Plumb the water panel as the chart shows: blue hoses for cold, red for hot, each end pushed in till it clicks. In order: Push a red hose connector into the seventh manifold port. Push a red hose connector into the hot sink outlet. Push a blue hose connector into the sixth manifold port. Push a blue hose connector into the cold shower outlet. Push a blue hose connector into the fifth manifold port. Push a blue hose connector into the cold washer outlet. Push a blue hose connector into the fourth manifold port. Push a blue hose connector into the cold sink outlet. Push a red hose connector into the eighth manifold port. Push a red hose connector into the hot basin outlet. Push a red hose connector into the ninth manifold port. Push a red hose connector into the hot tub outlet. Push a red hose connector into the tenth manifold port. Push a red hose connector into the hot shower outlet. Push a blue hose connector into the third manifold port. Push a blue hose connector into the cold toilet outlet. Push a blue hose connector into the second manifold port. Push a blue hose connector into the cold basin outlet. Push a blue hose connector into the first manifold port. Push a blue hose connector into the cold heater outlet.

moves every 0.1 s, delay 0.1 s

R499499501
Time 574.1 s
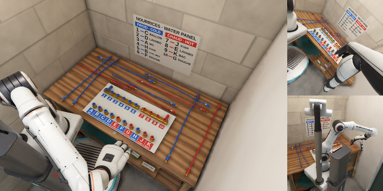C554 R461708305500600500523500597136t521485675i530648677m506649678r482650673l460647646e388624344

Ri499500500m500497500
Ri497500500m500473498r500485502l500497502
Ri494500500m501438479r501441491l502469509
Ri493500499m502425446r502417458l509424494
Rm503448440r503433425l510416454
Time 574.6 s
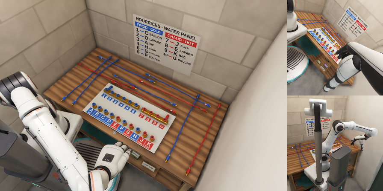C554 R461708305500600500523500597125t521485675i526648677m506614673r482623674l461636651e388624344

Rm502479460r502471437l506449436
Rm501496485l501488453
R500500502m500499491r501500493l500501482
Ri500501500r500501497l501501493
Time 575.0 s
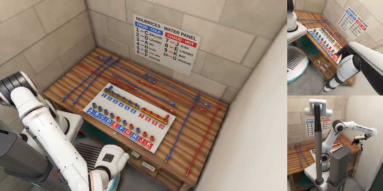C554 R461708305500600500523500597097t521484675i522643678m509562612r485557597l469554593e388624344

R499498502t500506501i500496500l501501496
R499495502t500511501i500490500
R499495501t500514501i500488500
Rt500513500i500489500
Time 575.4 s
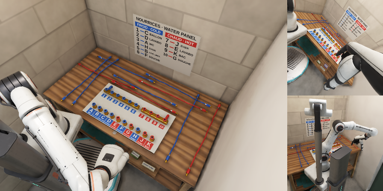C554 R461708305500600501523499597087t522491676i522637678m509562606r486557594l470555586e388624344

Rt500512500i500488500
Rt500512500i500488500
R500499502t500512500i500489500
Rt500511500i500488493
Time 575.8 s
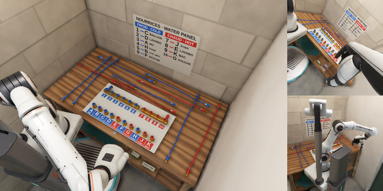C554 R461707305500600501523499597062t522508677i522621678m509562606r486557594l470556585e388624344

Rt500509498i500488487
R499499503t500509493i501489480
Rt500510485i502490486
Rt500507486i502490493
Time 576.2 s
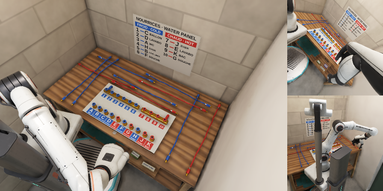C554 R461707305500600501523499597040t522522674i522604664m509562606r486557594l470556585e388624345

Rt500504491i501490499
Rt502507492i501494500
Rt502511494i500494500
R499497502t502510496
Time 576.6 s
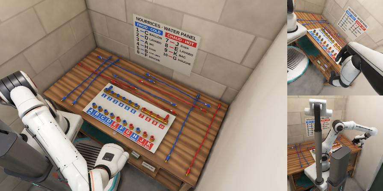C554 R461707306500600501523500597025t523531659i524592657m509561606r486557594l470556585e388624345

R499490502t501507499e500492500
R500483501t500503500e500483500
R500480501t500502500i500499499e500479500
R499483502t500502500e500482500
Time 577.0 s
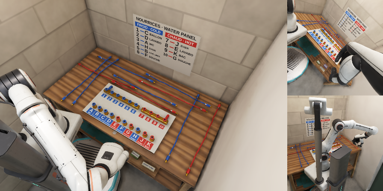C554 R461703306500600500523500597012t524542655i525589657m509561606r486557594l470556585e388621345

R499489502t500500499i500498499m500501500l500500499e500489500
Rt500504498i501494498m500501497r500500497l501500497
Rt500501499i500498499m500501500r500499500l501500499
Rt501506499i501495498m500500498r500500498l501500498
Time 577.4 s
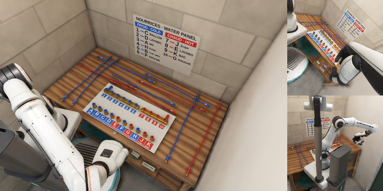C554 R461698306500600500523500597010t524543654i525587656m509562604r486557593l470556584e388616345

Rt500500501i499503501m500500502r500500502l500500501
hold
B495502500
B482506500
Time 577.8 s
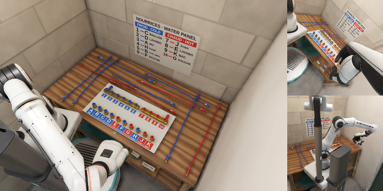C554 R461698306500600501523499597008t525546654i525588656m509562605r486557594l470556584e388616345

B469510500
B462512500
B466511500
B478507500
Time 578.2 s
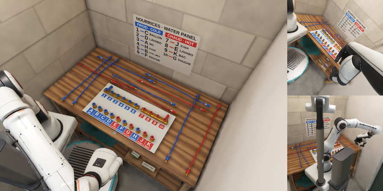C554 R455698295500600500523500597009t524545654i525589656m509562606r486557594l469556585e382616335

B491499500
B496485500
B492470500
B487460500
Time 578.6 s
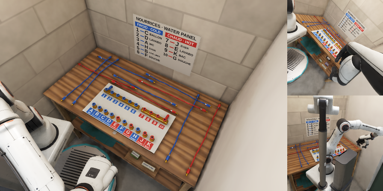C554 R453698290501600500523499597009t524545654i525589656m509562606r486557594l469556585e381616328

B486459500
B488465500
B493479500
hold
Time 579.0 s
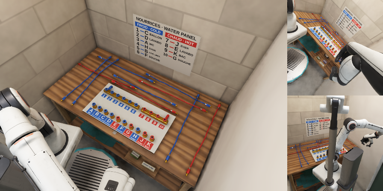C554 R470699280500600501523499597009t524545654i525589656m509562606r486557594l469556585e396616319

hold
hold
hold
hold
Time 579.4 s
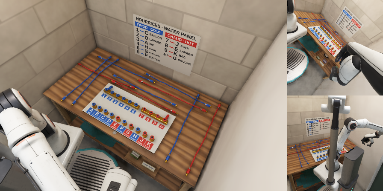C554 R470698279500600500523500597009t524545654i525589656m509562606r486557594l469556585e397616318

hold
hold
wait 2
R499500502500500501500
R500501503499501502500
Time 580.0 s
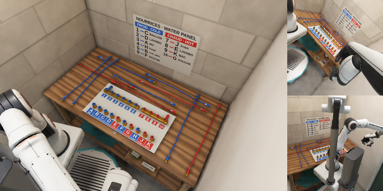C554 R471698279500600501523499597009t524545654i525589656m509562606r486557594l469556585e397616318

R500503504499501502500
R500504505499501502500
R500504505498502503500
R500504506498502504500
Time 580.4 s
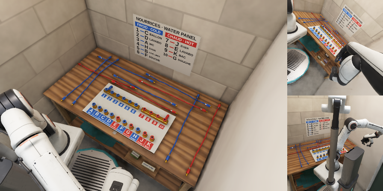C554 R471700280497600499524501597009t524545654i525589656m509562606r486557594l469556585e398616318

R499506506497502505500
R500507507497503505500
R500507508497503506500
R500508509496504506500
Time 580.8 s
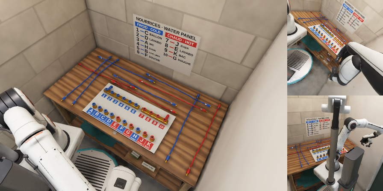C554 R471703282489599496528507596009t524545654i525589656m509562606r486557594l469556585e399616320

R501509509495504506500
R501509510495504506500
R501509510495505506500
R502510510494505506500
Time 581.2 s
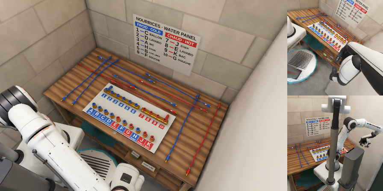C554 R471707285479597490532517593009t524545654i525589656m509562606r486557594l469556585e400616321

R502510512493505506500
R502511513493506506500
R503511513493507506500
R504511513492507505500
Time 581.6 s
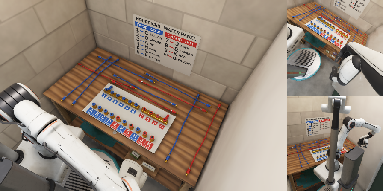C554 R471712289467593483538529588009t524545654i525589656m509562606r486557594l469556585e401615324

R504512514491506505500
R504512515491507504500
R506512515491508503500
R506512516490508502500
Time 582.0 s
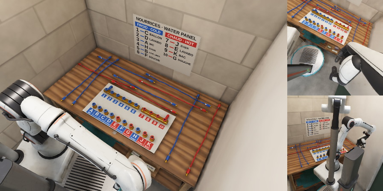C554 R472717294457587475544544578009t524545654i525589656m509562606r486557594l469556585e403615327

R507512517490507501500
R507512518490508500500
R508513519490508499500
R509513520491508498500
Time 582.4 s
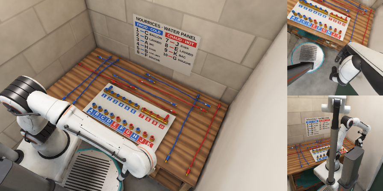C554 R475723301450581469551557564009t524545654i525589656m509562606r486557594l469556585e404615331

R510512521491508497500
R510513522491508496500
R510513524492508495500
R511513525492508493500
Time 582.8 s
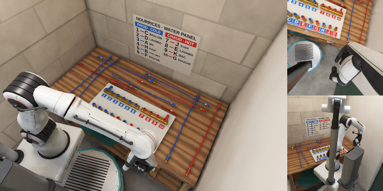C554 R480729309447577464560564548009t524545654i525589656m509562606r486557594l469556585e405615335

R512513527493508492500
R511512529494508492500
R512512530495508491500
R511512532496507490500
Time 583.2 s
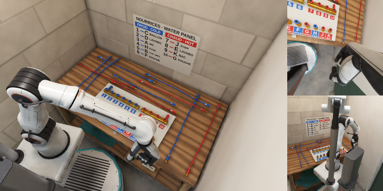C554 R485735321450578462571562532009t524545654i525589656m509562606r486557594l469556585e406615339

R511512534498507489500
R511511535499507489500
R510511537500507488500
R509510539502506488500
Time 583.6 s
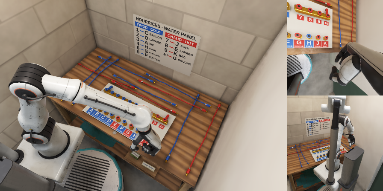C554 R490740335457583464583552521009t524545654i525589656m509562606r486557594l469556585e405614344

R507509541503506489500
R506508541504505489500
R504509543506505490500
R503508544507505490500
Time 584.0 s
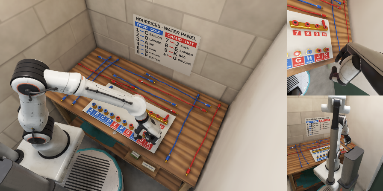C554 R495745354468590470592538514009t524545654i525589656m509562606r486557594l469556585e403614348

R501507545508505491500
R499506546509504491500
R498505546510502491500
R498503547510500492500
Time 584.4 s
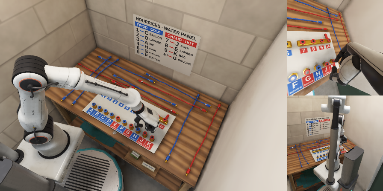C554 R496749374478596482597524510009t524545654i525589656m509562606r486557594l469556585e402614352

R498502550511498492500
R498501552511495492500
R498499556512492492500
R497497558512489493500
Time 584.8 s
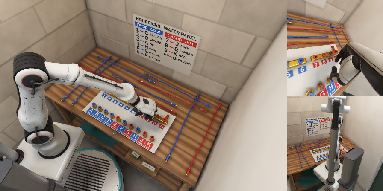C554 R496750397490599496598510516009t524545654i525589656m509562606r486557594l469556585e401614356

R492497560512487493500
R488496559512485494500
R482496556512484496500
R478496552511485498500
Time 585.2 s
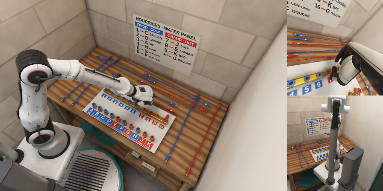C554 R493749424498599512593498535009t524545654i525589656m509562606r486557594l470556585e402615360

R472497550511484500500
R469497545510484501500
R466498540509485503500
R466498535508486504500
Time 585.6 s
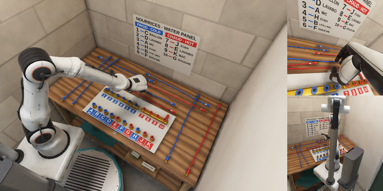C554 R481747446495597525583490555009t524545654i525589656m509562606r486557594l470556585e402616364

R465499532507486504500
R465499526506488504500
R466499522505488505500
R468499518505489505500
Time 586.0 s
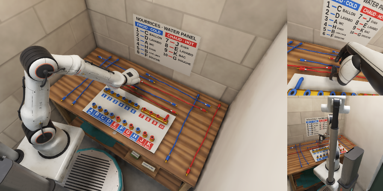C554 R464747461484594531571489570009t524545654i525589656m509562606r486557594l470556585e402617368

R470499515504490505500
R472500512503491505500
R476500509502492504500
R479499507502493503500
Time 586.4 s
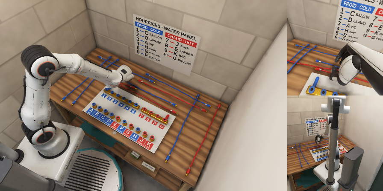C554 R450747468472590532560490579009t524545654i525589656m509562606r486557594l470556585e402618370

R482499505502494503500
R486500503501496503500
R491500502501497502500
R494499501
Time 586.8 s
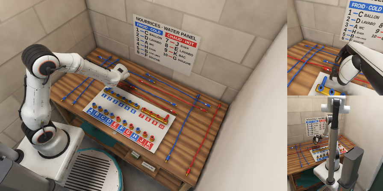C554 R441747471466589531554491584009t524545654i525589656m509562606r486557594l470556585e402618371

R497499500500499501500
hold
hold
hold
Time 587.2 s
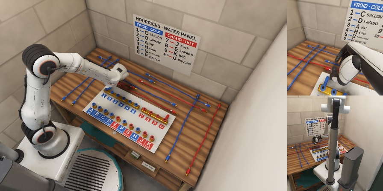C554 R440747471464588531552491585009t524545654i525589656m509562606r486557594l470556585e402618372

hold
hold
R499500497
R499500496
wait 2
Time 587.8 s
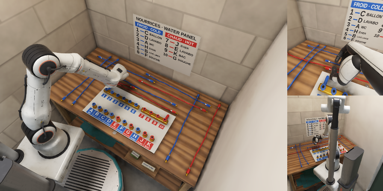C554 R439747470464588531552491585009t524545654i525589656m509562606r486557594l470556585e402618371

R500496500
R502493500
R509491501
R518491502
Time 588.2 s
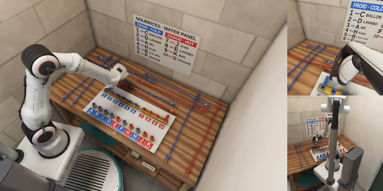C554 R440746470464588531552491585009t524545654i525589656m509562606r486557594l470556585e401618371

R531494504
R542497507
R552503508
R558508509
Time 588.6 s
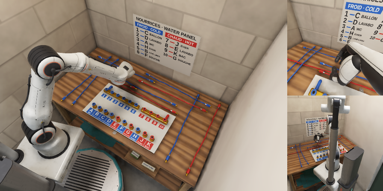C554 R453743473464588531552492585009t524545654i525589656m509562606r486557594l470556585e407621373

R558513509
R556516509
R551523508
R546529508
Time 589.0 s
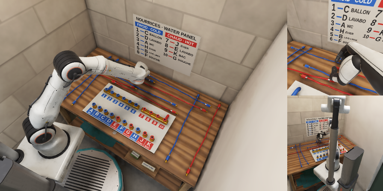C554 R478749478463588530551493586009t524545654i525589656m509562606r486557594l470556585e423634379

R535534507
R524535506
R512532506
R502524506
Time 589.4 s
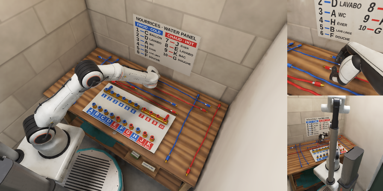C554 R494764481462588530551493586009t524545654i525589656m509562606r486557594l470556585e437651385

R496516505
R495507503
R496502501
hold
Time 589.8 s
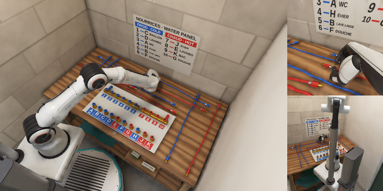C554 R494772483463588531552492585009t524545654i525589656m509562606r486557594l470556585e439656387

hold
hold
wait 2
R498498500
hold
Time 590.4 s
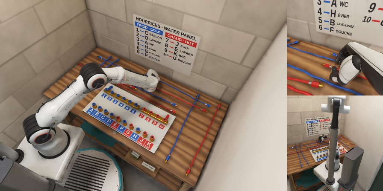C554 R494772483464588531552491585009t524545654i525589656m509562606r486557594l470556585e438656387

hold
hold
R497501501
R494504503
R491508506501499501500
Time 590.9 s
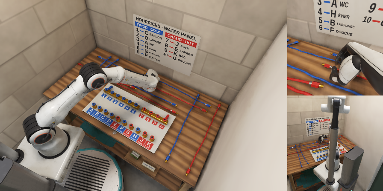C554 R494772484464588531552491585009t524545654i525589656m509562606r486557594l470556585e438656387

R489511508
R489512508501499501500
R491510506
R495507503
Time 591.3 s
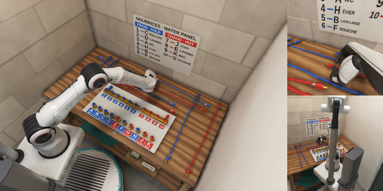C554 R490777487462587531551492586009t524545654i525589656m509562606r486557594l470556585e438659390

R496505501
hold
hold
hold
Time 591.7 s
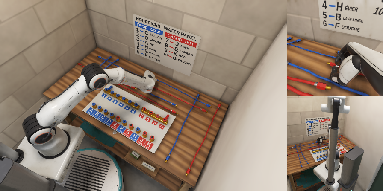C554 R488780488462587531551491586009t524545654i525589656m509562606r486557594l470556585e438660391

R499500499500501499500t500505500i501495500
R498501498499501499500
R498500498499501499500t500505500i501495500
Ri500495500
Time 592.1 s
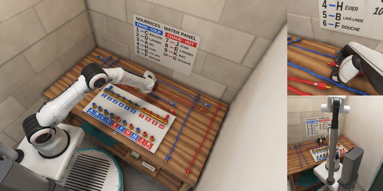C554 R488780488463587531552491585003t524549654i526585657m509562605r486557594l470556585e438660391

R499498500t500502500i500495500
Rt500502500i500498500
Rt501506497i501493496m500500498r500500498l501500499
Rt502515492i503485491m500499495r500500496l501500496
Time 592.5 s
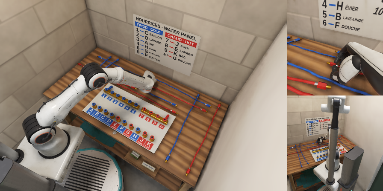C554 R488780488464588531552491585000t524551655i526582657m509562605r486557594l470556585e438659391

Rt503522488i505478486r500500496
Rt503520489i505480487m500500495r500500496l501501496
Rt502517491i504482490m500500495r500500496l501501496
R499496499t502513494i503486493m500500496r500501496
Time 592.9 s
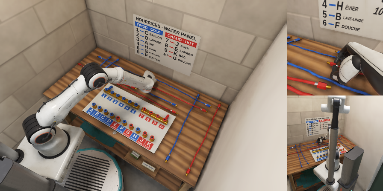C554 R488780488464588531552491585000t524551655i525582657m509561600r486557589l470556580e438659391

R499492499t501510495i502489494m500500496r500501496l500501497
R502485500501501498500m500500496r500501496l500501497
R505479501503502496500m500500496r500501496l500501497
R509472500504505494500t502512494i503487493m500501496r500501496l500501497
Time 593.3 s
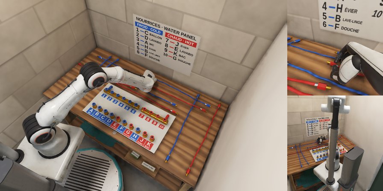C554 R489777488465588532553490585000t524551654i526581657m509561594r486558584l470558576e437657390

R511469499505507492500r500501497
R510467496506508489500t502514494i503485492m500502498r499502498l500501498
R507470492506509487500t502516492i503483490
R499474487503508486500t502518491i503481489m500501499r499502499
